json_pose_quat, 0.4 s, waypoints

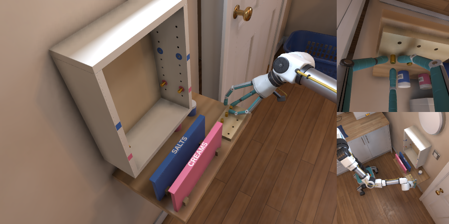R 636 -573 35, 61 22 -76, 8 94 33, 24, tips 0 -18 199, 15 9 199, -16 9 200. Base. Camera 326 82 759, 49 -49 -72, -77 -62 -10
{"arm": {"position": [0.636, -0.573, 0.035], "rotation": [0.311, 0.089, 0.935, 0.145], "gripper": 0.024, "thumb": [0.000, -0.018, 0.199], "index": [0.015, 0.009, 0.199], "middle": [-0.016, 0.009, 0.200]}, "base": [0.000, 0.000, 0.000]}

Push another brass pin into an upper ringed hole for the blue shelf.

{"arm": {"gripper": 0.014, "thumb": [0.000, -0.011, 0.199], "index": [0.009, 0.005, 0.199], "middle": [-0.017, 0.010, 0.200]}}
